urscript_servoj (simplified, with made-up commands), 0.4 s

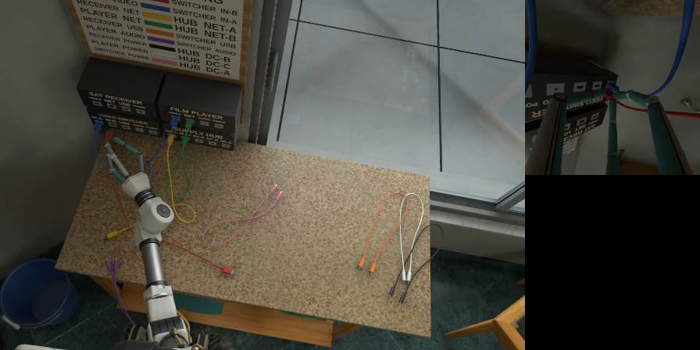R joints 12 -16 -18 63 -62 26 -27, 683 211 175, 73 67 11, -68 70 22, 13, tips 0 -22 200, 8 3 200, -7 5 200. Torso joints 453. Base. Camera 24 -245 1419, 45 -3 -89, 11 -99 8
servoj([0.2157, -0.2727, -0.3079, 1.1007, -1.0763, 0.4470, -0.4727])
rq_move(236)
set_thumb([0.000, -0.022, 0.200])
set_index([0.008, 0.003, 0.200])
set_middle([-0.007, 0.005, 0.200])
set_torso([0.453])
set_base([0.000, 0.000, 0.0000])

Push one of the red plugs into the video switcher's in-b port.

servoj([0.2355, -0.3473, -0.2925, 1.0322, -1.0627, 0.4390, -0.5568])
rq_move(242)
set_index([-0.005, 0.001, 0.196])
set_middle([0.005, 0.003, 0.196])
set_base([0.000, -0.029, -0.0001])
